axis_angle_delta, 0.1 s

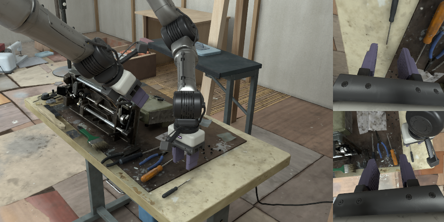R 353 76 280, -1 68 -74, 100 2 0, 40. L 444 176 86, 0 0 -100, -100 -7 0, 40. Camera 1044 -419 640, -68 59 -43, 65 76 1

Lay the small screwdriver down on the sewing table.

right position: 0.0 0.0 0.0
left position: 0.0 0.0 4.3; rotation: -0.60 0.80 0.05 0.2
